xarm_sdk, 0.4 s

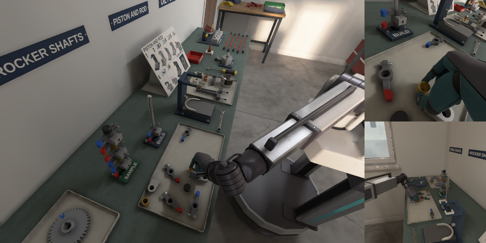R 554 439 27, 34 12 -93, 34 -94 0, 3, tips 15 32 121, 16 65 123, 7 34 81, -8 30 74, -16 31 64. Base. Camera 499 749 624, 22 -66 -72, -93 -36 4
arm.set_servo_cartesian([554.4, 439.2, 26.5, 180.0, -21.1, 19.9])
arm.set_gripper_position(27)
arm.move_thumb(15.3, 31.7, 121.1)
arm.move_index(15.9, 65.4, 122.5)
arm.move_middle(6.7, 33.9, 81.0)
arm.move_ring(-8.3, 29.9, 73.7)
arm.move_little(-16.5, 30.9, 64.2)
base.move(0.0, 0.0, 0.0)

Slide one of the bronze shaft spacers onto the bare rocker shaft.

arm.set_servo_cartesian([556.6, 438.0, 37.5, 180.0, -21.1, 19.9])
arm.set_gripper_position(0)
arm.move_thumb(16.4, 42.7, 117.7)
arm.move_index(17.3, 54.1, 119.8)
arm.move_middle(6.7, 32.4, 74.4)
arm.move_ring(-8.2, 28.3, 67.5)
arm.move_little(-15.5, 30.8, 58.8)
base.move(0.0, -0.1, 0.0)
